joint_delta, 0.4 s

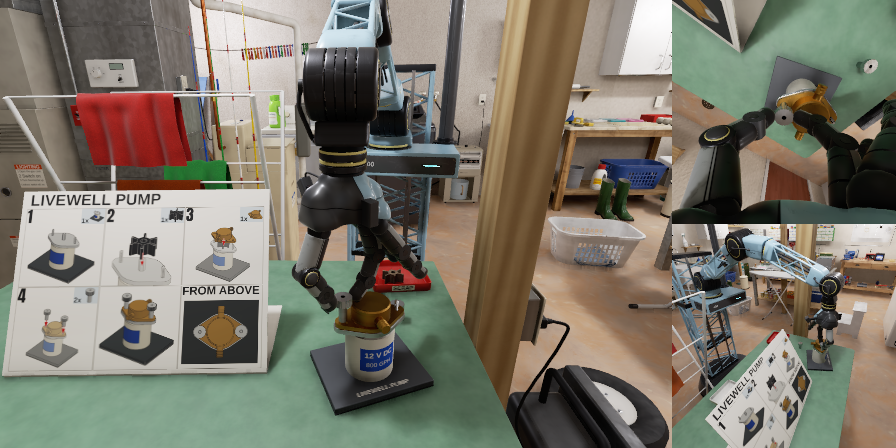R joints 6 58 13 54 -12 69 -129, 947 -8 1036, 0 0 -100, -70 71 0, 24, tips 0 -25 176, 30 124 157, 0 22 178, -30 122 159. Torso joints 564. Base. Camera 1400 73 1316, -92 -18 -36, -19 98 -1

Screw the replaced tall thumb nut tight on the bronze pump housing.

R469494427502569494858482t500508497i500489508m500486495r500489509 B500500500
